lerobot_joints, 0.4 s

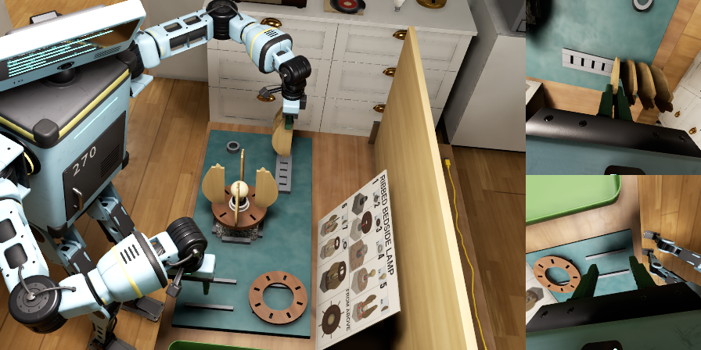R joints 90 38 -75 98 81 -97 -53, 486 -187 160, 0 1 -100, -93 -36 -1, 56. L joints 111 66 -101 93 -87 87 -133, 469 440 179, -1 0 -100, -36 93 1, 5. Torso joints 497. Base. Camera 860 -719 1282, -25 62 -74, 91 42 5
{"right_j1.pos": 89.5, "right_j2.pos": 37.8, "right_j3.pos": -75.4, "right_j4.pos": 97.5, "right_j5.pos": 80.9, "right_j6.pos": -96.9, "right_j7.pos": -53.2, "right_grip.pos": 51, "left_j1.pos": 111.1, "left_j2.pos": 66.4, "left_j3.pos": -101.4, "left_j4.pos": 92.7, "left_j5.pos": -86.8, "left_j6.pos": 86.7, "left_j7.pos": -133.1, "left_grip.pos": 5, "t1.pos": 496.5, "forward.pos": 0.0, "left.pos": 0.0, "turn_left.pos": 0.0}

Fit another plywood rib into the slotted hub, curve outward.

{"right_j1.pos": 89.5, "right_j2.pos": 37.8, "right_j3.pos": -75.4, "right_j4.pos": 97.4, "right_j5.pos": 80.9, "right_j6.pos": -96.9, "right_j7.pos": -53.3, "right_grip.pos": 51, "left_j1.pos": 115.5, "left_j2.pos": 63.8, "left_j3.pos": -98.0, "left_j4.pos": 91.2, "left_j5.pos": -84.2, "left_j6.pos": 93.9, "left_j7.pos": -126.1, "left_grip.pos": 0, "t1.pos": 496.6, "forward.pos": 0.1, "left.pos": 0.1, "turn_left.pos": 0.0}
